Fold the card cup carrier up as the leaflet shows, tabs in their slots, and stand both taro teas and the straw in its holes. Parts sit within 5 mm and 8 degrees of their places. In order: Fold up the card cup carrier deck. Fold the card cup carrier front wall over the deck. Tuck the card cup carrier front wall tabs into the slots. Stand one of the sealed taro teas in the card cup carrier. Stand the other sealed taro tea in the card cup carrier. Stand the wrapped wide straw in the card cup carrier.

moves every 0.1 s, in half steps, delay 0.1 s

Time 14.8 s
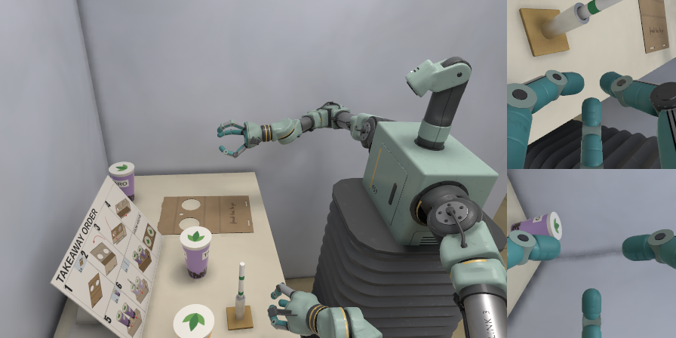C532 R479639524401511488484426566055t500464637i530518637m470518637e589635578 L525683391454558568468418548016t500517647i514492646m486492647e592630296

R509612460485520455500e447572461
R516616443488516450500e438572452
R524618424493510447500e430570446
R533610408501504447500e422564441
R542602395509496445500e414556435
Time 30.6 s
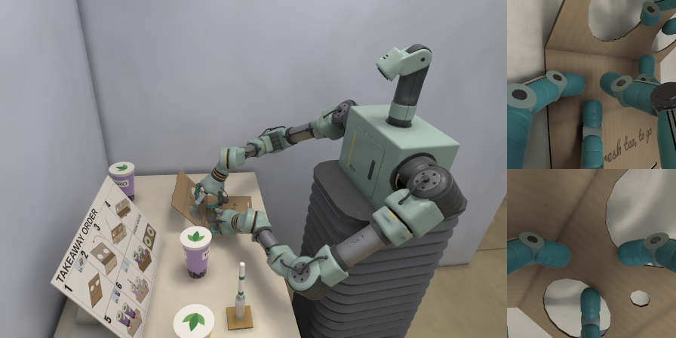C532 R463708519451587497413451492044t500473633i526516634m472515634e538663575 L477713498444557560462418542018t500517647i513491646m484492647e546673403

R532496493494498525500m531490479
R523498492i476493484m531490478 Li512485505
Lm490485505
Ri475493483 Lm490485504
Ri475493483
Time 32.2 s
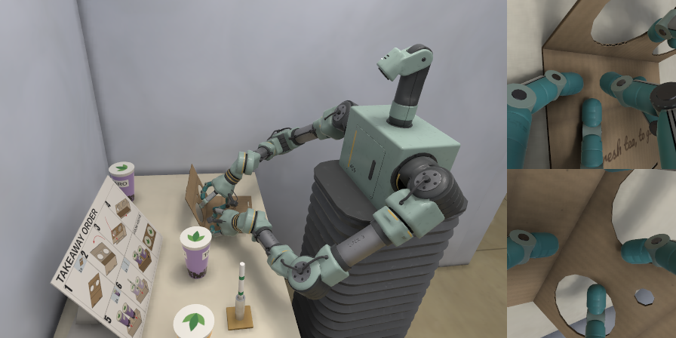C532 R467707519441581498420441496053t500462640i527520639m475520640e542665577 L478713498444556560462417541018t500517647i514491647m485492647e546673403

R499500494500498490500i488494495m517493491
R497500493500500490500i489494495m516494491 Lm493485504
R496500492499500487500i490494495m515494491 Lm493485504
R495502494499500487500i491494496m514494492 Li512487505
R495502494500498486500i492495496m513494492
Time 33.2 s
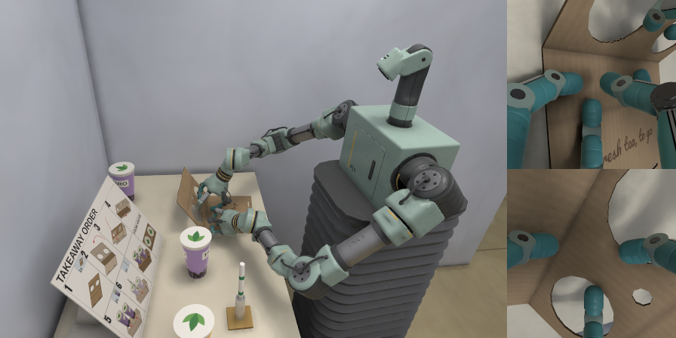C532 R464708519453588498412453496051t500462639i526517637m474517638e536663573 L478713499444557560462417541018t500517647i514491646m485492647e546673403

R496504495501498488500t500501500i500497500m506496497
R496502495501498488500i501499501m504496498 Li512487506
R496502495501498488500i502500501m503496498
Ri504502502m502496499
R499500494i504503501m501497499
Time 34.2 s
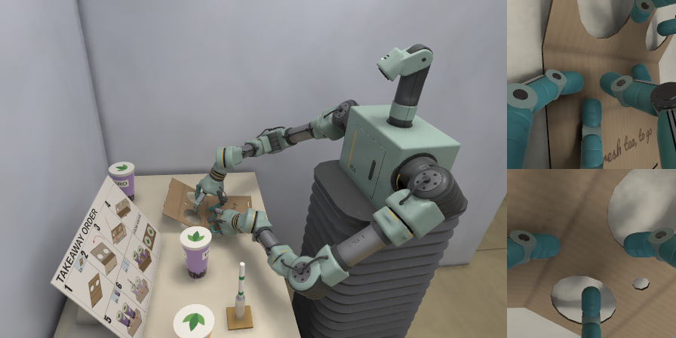C532 R462709518461592498408461495057t500463639i533518639m469518639e532662571 L478713499443556560462417541018t500517647i515492647m485492647e547673403

Rt500499500
Rm499500500
R500500500
hold
Lm496485503
Li511487503
Li510487503
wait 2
R508478499 L500508493498504499500
R514460498500500503500 L502496494498508499500e490486490
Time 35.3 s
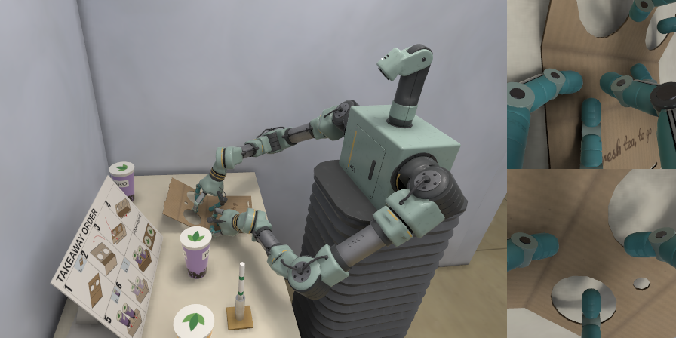C532 R462709518461592498408461495059t500462639i533518640m467519639e532662571 L478713499444556560462417541018t500517647i516492647m486492647e546673403

R501446496500500500500 L502480494i508487504m495485503
R480444493500502497500 L507468493498506499500i508489504
R455444488500500493500 L520462492498506499500i506493502m496490501
R438442484501500488500 L537458492498510499500i502497501m498496501
R427442483502500487500 L558462494498518499500i495507498m501506499
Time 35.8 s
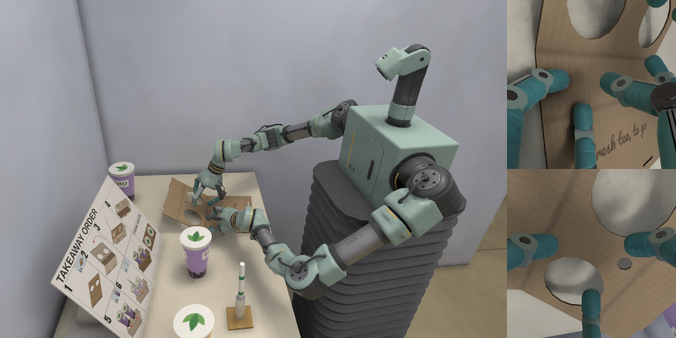C532 R460701518462593498407462496059t500462639i533518640m467519639e529658571 L478710498447557562463418544033t500517647i522481650m482479649e544670400

R419442483502500487500 L575472491498522499500i492510497m503512498
R417448483502500487500 L586484492498526499500i493509497m504511498
R418454484502500487500 L592492491498528499500i496505498m503507498e508490454
R427462486501500488500 L591500493500528500500
R440470488501500491500 L583510492500526500500
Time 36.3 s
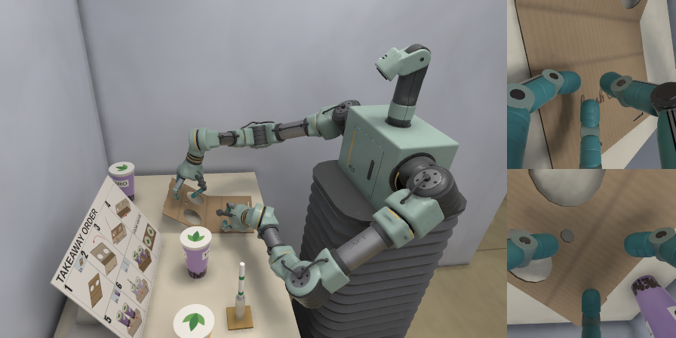C532 R444691515471596499404471495059t500462639i533519640m467519639e516650558 L492705497456558568469419549019t500517647i515490647m485490647e544667392

R462480491 L566522493500520500500
R482488495 L547532496498514499500
R495494497500500500500 L528538498
L516540499500504500500
R503496500 L508538499
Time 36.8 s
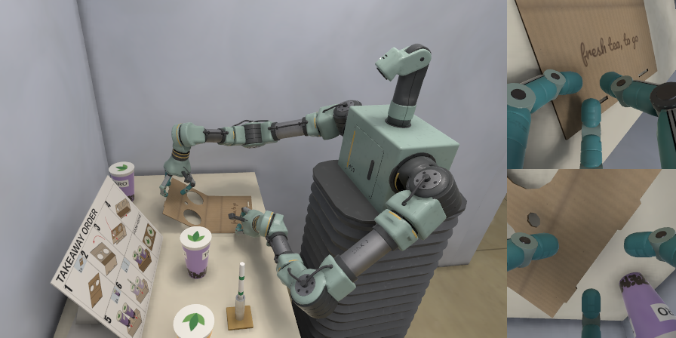C532 R436688513476597499403476495059t500462639i533519640m467519639e510645550 L504709496465559573475419553018t500517647i515491647m486491647e547668387

L504534498
L502524497
hold
hold
Lm499494502
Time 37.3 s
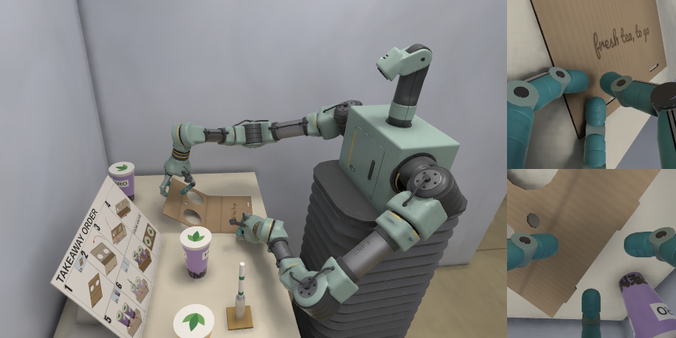C532 R437688513475597499403475495059t500462639i533519640m467519639e510645550 L505714496465558574476418553015t500517647i514497645m486497645e549670387

Li501493502
Lm498492503
R498500499 L502510501498500499500i501491503m498491503
R486516500500500497500 Li502491503
R472534498500500493500 Li502490503m498490503
R470546498 Li502489503m498489504
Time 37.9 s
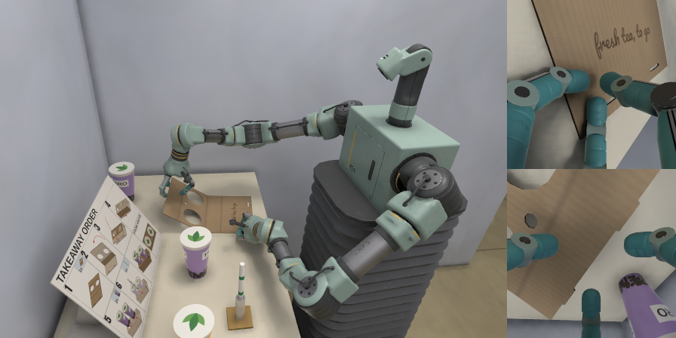C532 R435689513476597499403476495059t500462639i533519640m467519639e510645549 L505714496466558574476419553014t500517647i514497645m486497645e549670387

R475548497 Li502488504m498488504
R493540500 L500512500i502487504m498487504
R509530501500500500500 Li502486503m498486503
R519522501 Li502485503m498486503
R520516502 Li502485503m498485503
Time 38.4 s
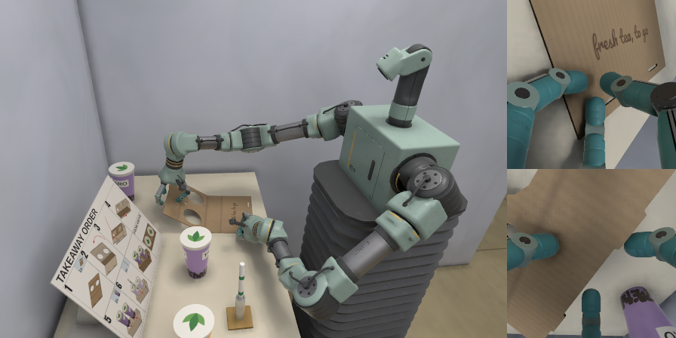C532 R433698513479598499402479495059t500462639i533519640m467519639e509647543 L504714496466558574476418552015t500517647i514495646m486495646e548669387

R513514502501500496500 Li502485503m498485503
R504516501 Li502485503m498484503
R502516501500500507500 Li502485503
R500514500499500526500 Li503484503m499484503
R506510499499500540500t500499501i500497500
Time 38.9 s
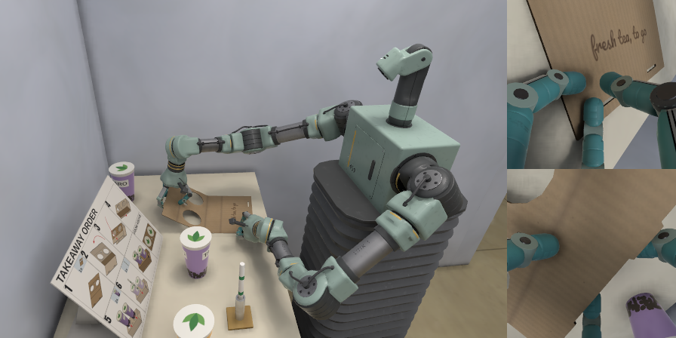C532 R433701513476597499403476495061t500463639i533521640m467519640e510649545 L504713496466557574476418552016t500517647i514493646m485494647e548669387

R509506501497500549500 Lm499483502
R514502500496500551500i499496499 Li503484503
R516500501498498552500i499495499
R519498501497498554500t500498501
R522496500497498554500i499494498
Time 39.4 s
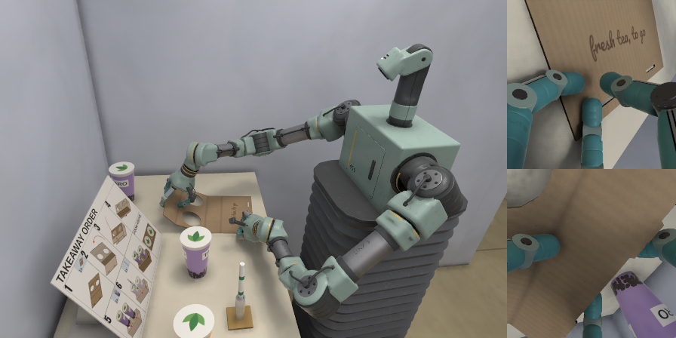C532 R434701513447585498415447496061t500463639i533521640m467520640e521659557 L504713496466557574476418552017t500517647i514492646m486493646e548669387

R526494501498498552500m500498499 Li503484503m499483502
R529492501499498550500t500498501i499493498m500497499
R533494501497498549500t500497502
R536498501497498547500t500497502 Li504484503
R539502500499498540500i499492499m500497500
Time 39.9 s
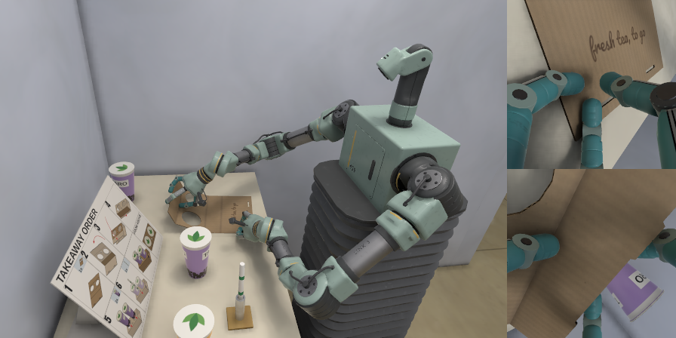C532 R438698514422563497437422497061t500462640i533521639m467520639e533667566 L504713496466557574476418552017t500517647i514492646m485492646e548669387

R540504499499498533500i498492499
R539506500499498526500
R534506500498500520500t500501499i498492499m501496500
R524506500t500502499
hold
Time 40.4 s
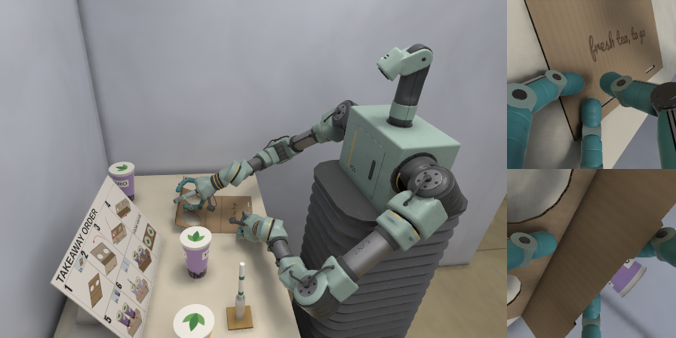C532 R443698514413549496451413498060t500461640i533518639m467518640e541672569 L504713496466557574476418552017t500517647i514492646m486492646e548669387

Li504484503
R506502499502498501500m501499500
hold
Ri499496499 Lm500483503
Li505484503
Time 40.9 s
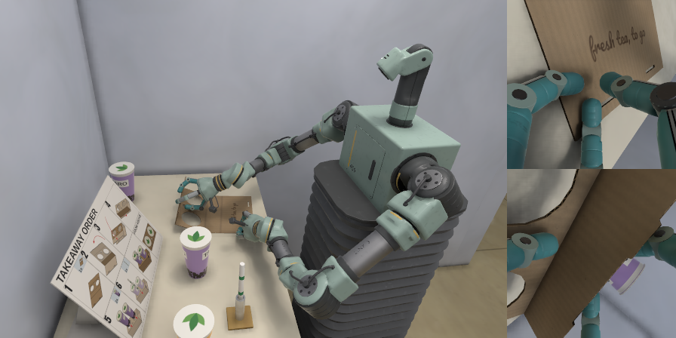C532 R444698514412547496453412498059t500462640i532517639m467518640e542673569 L504713496466557574476418552017t500517647i514492647m486492646e548669387

Rt500502498i496497495m503499495
R503504500501500496500t500505494i496498494m504499494
R503506500501500491500t500505494i496499494m504499494
R503504500501500488500i501501502m504498497 Lm498483502
R504500501500500486500t500501498m504497498
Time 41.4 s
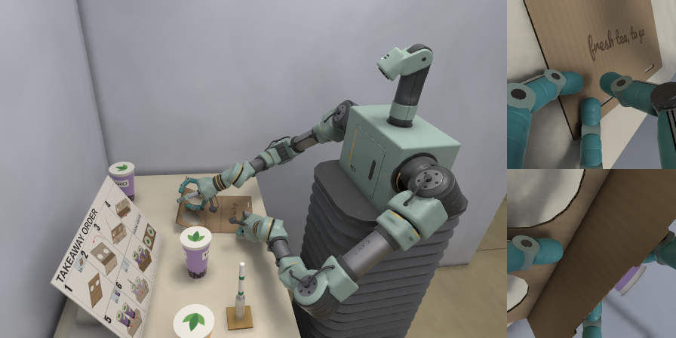C532 R444699514413550496450413498052t500467634i529519634m471518634e542672569 L504713496466557575476418552017t500517647i515491647m486492647e548669387

R504496501501500484500t500501499m504496499
R506494499501500484500t500502500 Li504485503
R506494499503500482500t500503500
R506494499501500484500t500503500
R506492499500500486500
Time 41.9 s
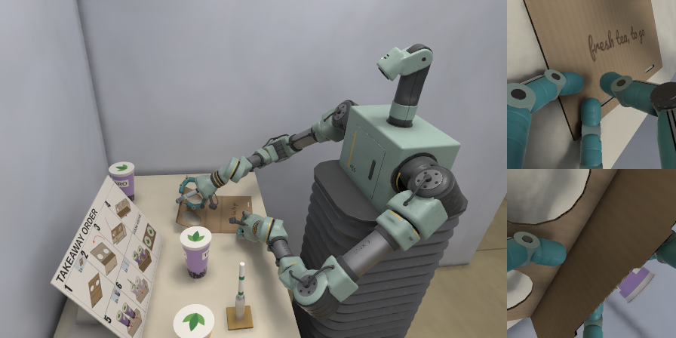C532 R445698514419559496441419497050t500470633i531519638m473518634e539670569 L504713497466557575476418552017t500517647i514492647m486492647e548669387

R507492497501500488500m498499500
R507490497500500490500
R508492499500500490500
R507490500500500490500t500497501i498498499m501497499 Lm498484502
R507490500501500491500t500501500i493494497m507494497
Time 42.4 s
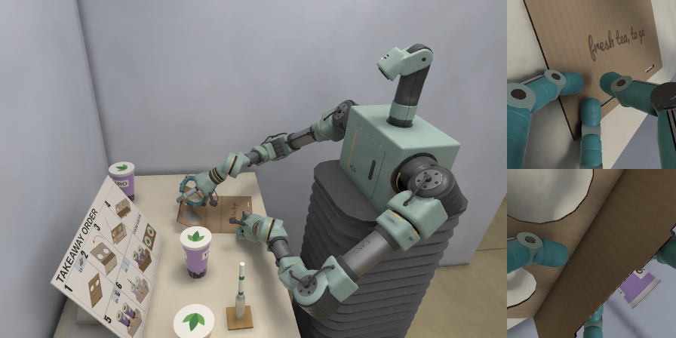C532 R446697514424565496435424497050t500471633i531519637m472519634e536668569 L504713496466557575476418552017t500517647i514492647m486492647e548669387

R507490500500500493500t500506497i487491494m512491494 Li503485503
R507492500500500493500t500509495i484490492m515489491
R509490501t500510495i487492490m513491492 Lm498484502
R509490501t500512496i488492491m513491494
R510490500t500509498i493495495m509493497 Li504485503
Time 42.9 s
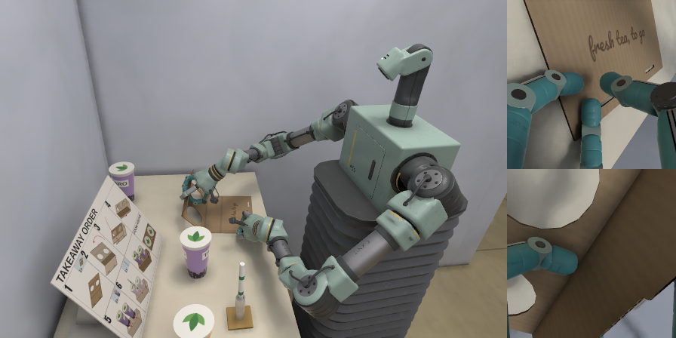C532 R447696514427568496432427497019t500481628i514509628m487509626e535667569 L504713496466557574476418552017t500517647i514492646m486492646e548669387

R510490500t500505500i495496498m506495499
R510490500t500504500i496496499m505495499
R510490500t500505500i495496499m505495498
R510488500t500506499i494496498m506495497 Lm498484503
R510488500501500498500t500507498i494495497m507494496
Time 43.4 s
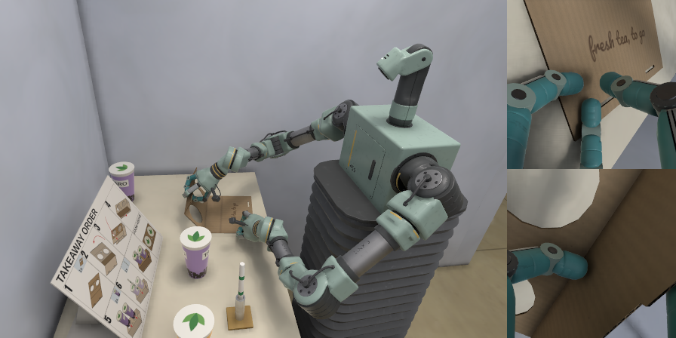C532 R449694514427569496431427497006t500488629i508507628m493506628e536666570 L504713496466557574476418552017t500517647i514492646m486492646e548669387

R510488500t500508497i493494496m508493495
R510490500t500508496
R510490500t500509496i492494495m509493494 Li504486504
R510490500t500509495i492494494
R510490500
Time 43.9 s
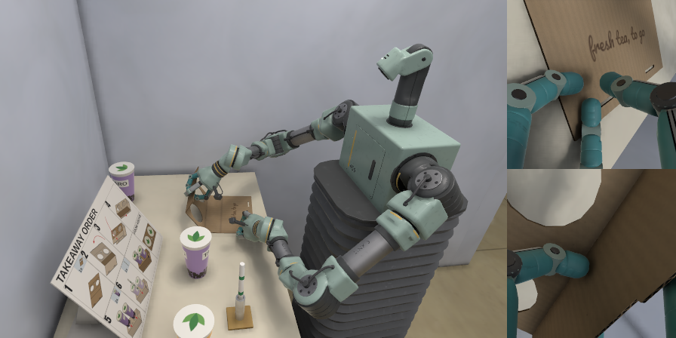C532 R451692514428569496431428496004t500489631i508506630m493506630e536666570 L504713496466557574476418552017t500517647i514492647m486492647e548669387

R510490500t500510494i491493493m510492492 L502522497i504486503
R512490501
R510490500500500500500 Li505486503
R508492499
hold
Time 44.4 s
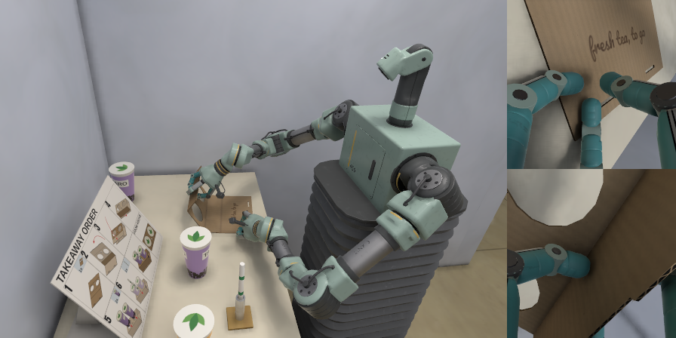C532 R453691514428570496430428496002t500490631i507506629m495505630e536665571 L504713496466557574476418552017t500517647i514492647m486492647e548669387

R503496500
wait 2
R501498498
R500498497 L502522494 B500500499
R497498493 L500522493 B500500498
R497498491500498500500 L500522490496498499500 B499500496
R495498487 L499522487 B499500495
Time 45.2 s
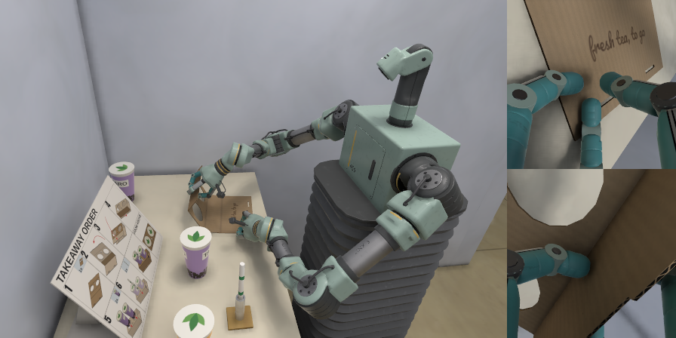C532 R453691514428570497430428497002t500490631i507506629m495505630e536665571 L504713496466557574476418552017t500517647i514492647m486492647e548669387

R495498482500496500500 L498522486497496498500i505486503 B499500493
R492498480 L497522483497496498500m497484502 B499501492
R492498477499496502500 L495522482497494498500 B499501491
R489498473499494502500 L497522481 B499500490
R490498469 L496522478498494499500 B499500489
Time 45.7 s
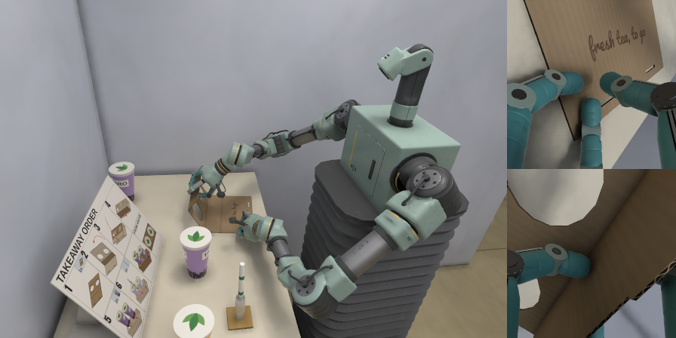C532 R454691515429570497430429497002t500490631i507506629m495505630e537666570 L504713497466558574477418553017t500517647i514492647m486492646e547669387

R488498468502494501500 L496522475498494499500e518514488 B499501487
R486498464502494501500 L494522474497492498500 B499501486
R484498460502492501500 L493522471497492498500i505487503 B498501485
R484498457499490502500 L492522470497492498500 B498501485
R483498454499490502500 L491522467497490498500 B498501483
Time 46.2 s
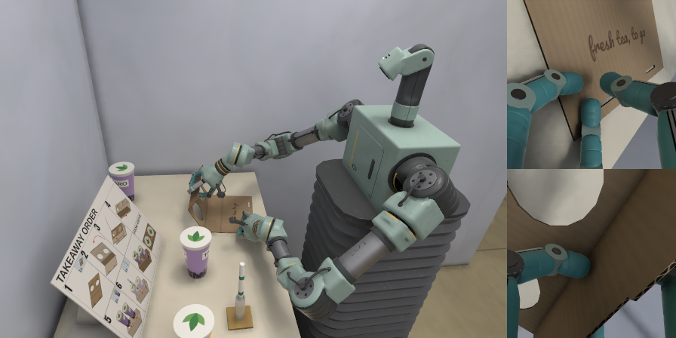C532 R454691515428570497430428497002t500490631i507506629m495505630e540667568 L504713497466558574477418553017t500517647i515492646m486492646e546670387

R483498451499490502500 L492522465497490498500i504487503 B498501482
R481498447500490500500 L491522464498490499500m496484503 B498501481
R480498445500490500500 L490522462498490499500m496484504 B498501481
R478498443500490500500 L489522460500490497500m495484504 B498501480
R478498441500488500500 L489522460498488496500i503487503 B498501479
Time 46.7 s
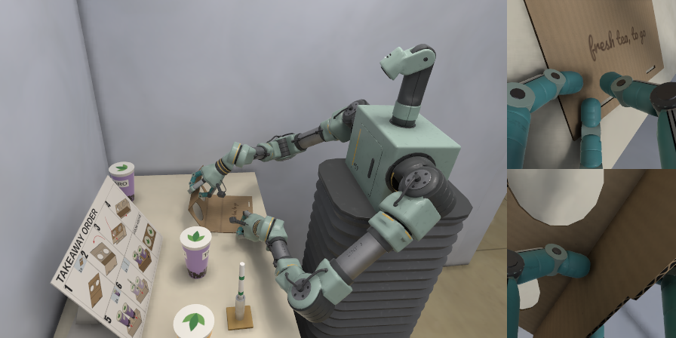C532 R454691515428570497430428497002t500490631i507506629m495505630e542668566 L505713497466558574477418553017t500517647i515492646m487492646e545671386

R477498438499488502500 L488520458497488498500 B498501478
R476498437499488502500e469494461 L487522456497488498500 B497501477
R477498435499488502500 L487522456497488498500 B497501476
R475498434502486501500 L488522455497486498500m494484504 B497501476
R475498434502486501500 L488522455497486498500i502487503 B497501476
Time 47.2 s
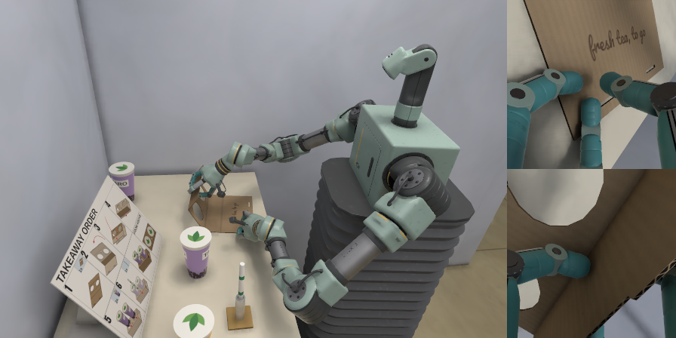C532 R454691515428570497430428498002t500490631i507506629m495505630e546667564 L505713497466558574477418553017t500517647i515492646m487492646e542671386

R475500431500486500500 L486522454498486499500 B497501475
R475498431499486502500 L486522454500486497500e528514471 B498501475
R474498428499486502500 L486522454500486497500m493484504e528514471 B498502475
R472498429499486502500 L484522453498486496500i501487503e525512471 B497502474
R473498427500486500500 L486522451497486498500 B497501474
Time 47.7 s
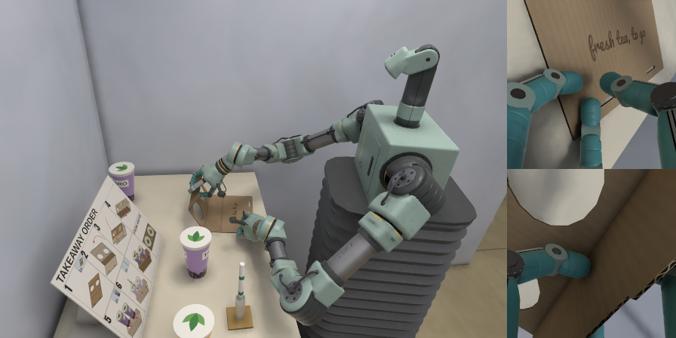C532 R454691516428570497430428497002t500490631i507506629m495505630e549667560 L505713497466557574477418553017t500517647i515492647m487492646e540672385

R474498426500486500500 L486522451497486498500m492484504 B497501474
R473498427500486500500 L487522452497486498500 B497501474
R473498427499486502500 L486522451497486498500m492484505 B497501474
R473498427499486502500 L487522452500486497500 B497501474
R474498428499486502500 L486522454500486497500 B497502475
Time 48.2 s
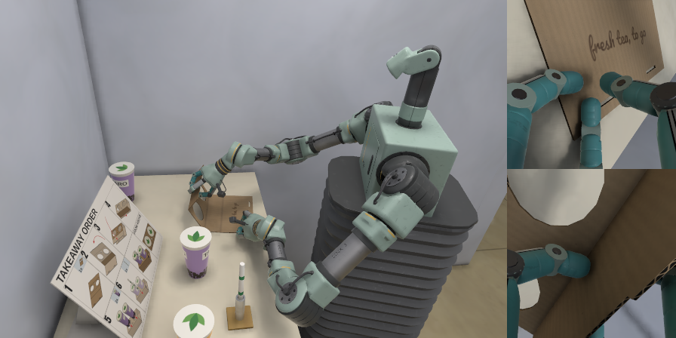C532 R454691516429570497430429498002t500490631i507506629m495505630e553665556 L505713497466558574477418553017t500517647i515492647m487492646e537672385

R474498428500486500500 L486522454500486497500i501487502 B497502475
R474498428500486500500 L486522454497486498500m491484504 B498501475
R474498428500486500500 L487522452497486498500i500487502 B498501475
R475498431499486502500e471482458 L486522454497486498500m491484504 B497501476
R475498431500486503500 L487522456497486498500 B497502476
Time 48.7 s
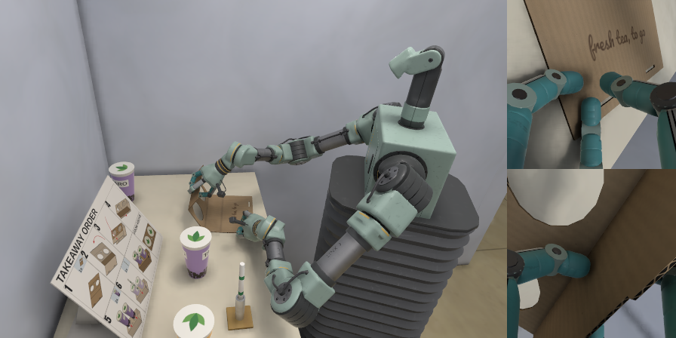C532 R454691516429570497430429497002t500490631i507506629m495505630e556662551 L505713497467558575477418553017t500517647i515492647m487492647e534672384

R477498432500486503500 L488522455497486498500m491484504 B497501476
R475498434499488502500 L488522458497486498500 B498501477
R476498437500488500500 L488522458498488499500m490484504 B498501478
R478498441500488500500 L489522460498488499500i500486502 B498502479
R478498441500488500500 L489522460498488499500e526510474 B497501480
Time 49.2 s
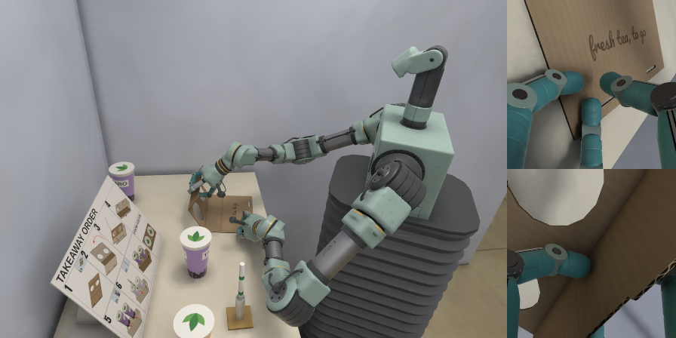C532 R454691515428570497430428497002t500490631i507506629m495505630e558660548 L504713497466558574477418553017t500517647i514492647m486492647e532671384

R480498442499488502500 L490520462497488498500m491483504 B497501480
R482498446499490502500 L492520463497488498500i501486502 B498501481
R483498447499490502500 L492520465497490498500 B498501482
R484498450500490500500 L492520465498490496500 B498501483
R484498453500490500500 L493520468498490496500 B498501484
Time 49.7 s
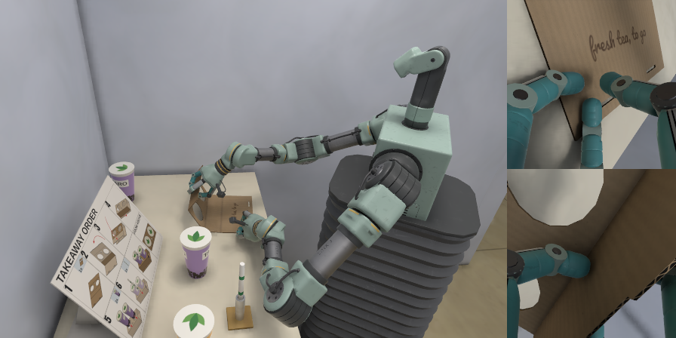C532 R454691515429570497430428497002t500490631i507506629m495505630e561657543 L504713497466558574477418553017t500517647i514492647m486492646e530671383

R487496456 L495520469497490498500 B499501485
R487498459500492503500 L495520472497492498500i502486502m491482504 B499500487
R486498464 L495520472497492498500 B499500488
R488498468500494503500 L496520475i502485502 B498501489
R489496470499494502500 L496520478498494499500m492482504 B498501489
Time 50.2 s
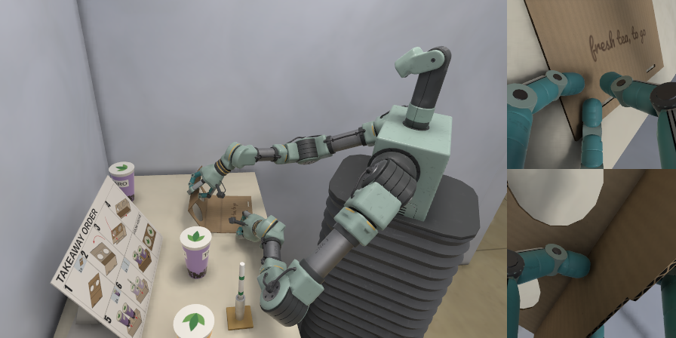C532 R453691514428570497430428496002t500490631i507506629m495505630e562655540 L504713497466558574476418553017t500517647i513492646m485492647e528670383

R491496472500494500500 L498520479498494499500 B499501490
R493496475 L499520480497494498500i503485502 B500500492
R494498481500496500500 L500520483 B499500494
R496498485 L500520486496496499500 B499500495
R498498489 L502520487496496499500 B500500496
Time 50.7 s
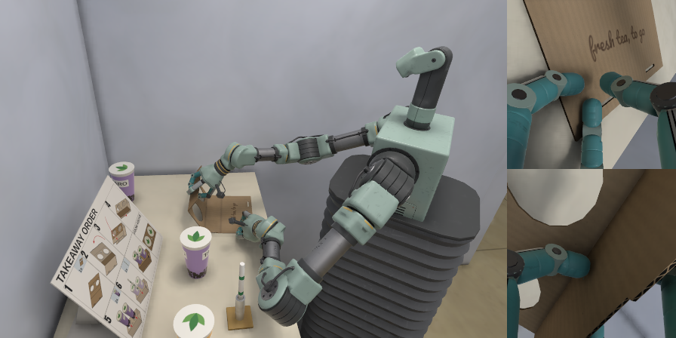C532 R453691514429570497430429496002t500490631i507506629m495505630e562653537 L504713496466557575476418552017t500517647i513492646m485492647e527670383

R500498490499498502500
B500500499
L503520492i504485503m493481504
hold
hold
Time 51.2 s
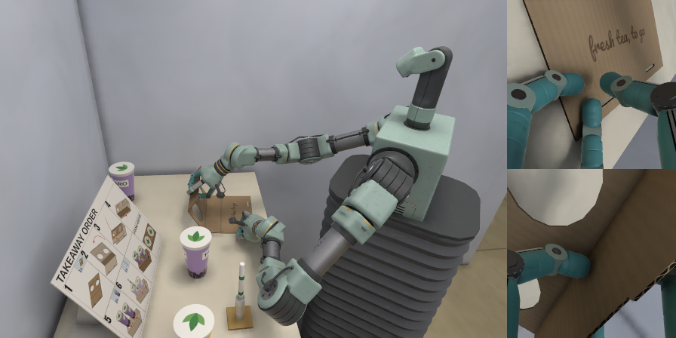C532 R453691514428570496430428496002t500490632i507506629m495505630e562653537 L504713496466557574476418552017t500517647i513492646m485492647e527670383

R506496502 L502500501500500500500
R528482505500500510500 L503508500498500499500
R554468511500502522500 L503518500497500498500
R574460513499502526500 L505526496i505489503
R582458511497502525500 L507528497m494485503
R584462510498502520500 L505526496i505489503
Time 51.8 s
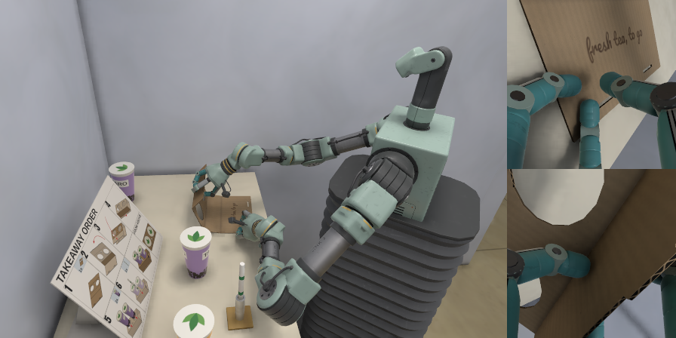C532 R460686514422563496437422497002t500490632i507505629m495505630e571662546 L504713497466557575476418552018t500517647i513490646m485490647e527670383

R580466507499500519500 Lm494484504
R565472504500500514500 Li505488504
hold
hold
R507494500
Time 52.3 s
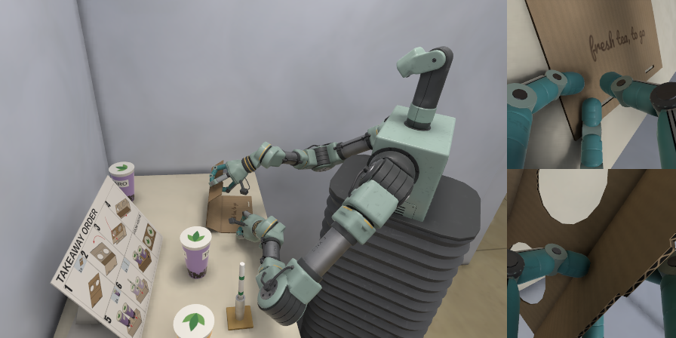C532 R472681515416555496445416498002t500490632i507505629m495505630e580669551 L504713497466557575476418552017t500517647i514492647m486492647e527670383

hold
hold
R506496502
R526494501499500504500t500507495i495496496m506495495 Li506486503m494482503
R549494503500500510500t500506496i497497497m504496496
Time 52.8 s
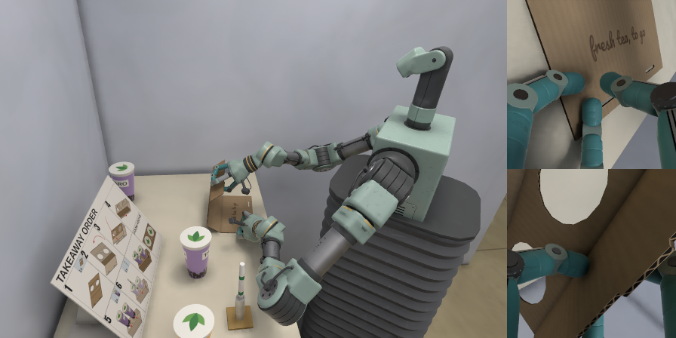C532 R474681515416554496446416498002t500490632i507505629m495505630e581670552 L504713496466557575476418552017t500517647i514492647m486492647e527669383

R568494504500500514500t500505497i498498498m503496497
R580496505499500516500t500504497i499498499m502497498
R596502506499500516500e585548528
R610510506499500519500t500503498i500499500m501497499e601554529 Li506486503
R617522506499500519500m501498499e615556527
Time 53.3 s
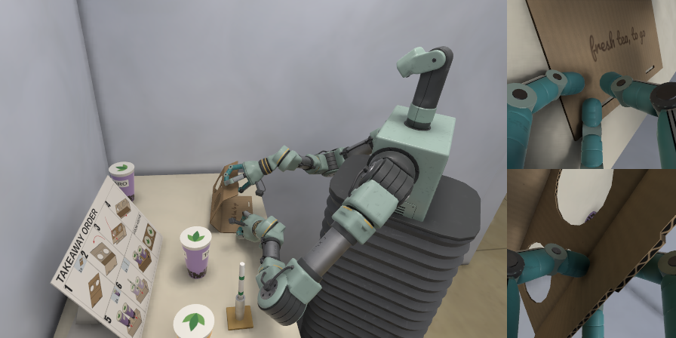C532 R489680516411545496455411498002t500489632i507505630m494505630e595679556 L504713497466557575476418552017t500517647i514492646m486492647e527669383

R616536505499500519500t500503498e623556520
R610554506m500498499e625548514 Li506485504
R601566505i500499500e618540509
R574554505t500503497e586526506 Lm494481504
R544534504e549514503
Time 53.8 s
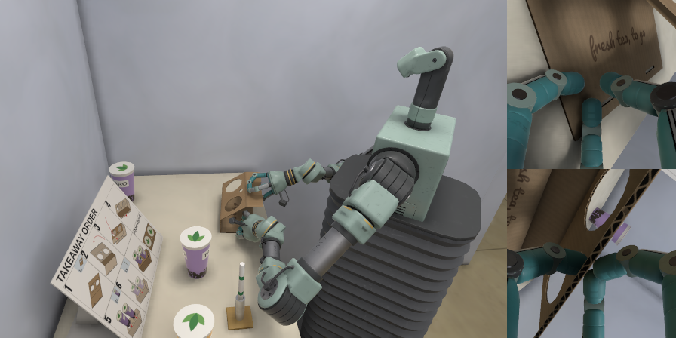C532 R508689517407538496462407498004t500488634i508506630m494506630e614687559 L504713497466557575476418552017t500517647i514492646m486492646e527670383

Re520504502
Li506485504
hold
R502502501 Li506484504
L502518497
L502508497
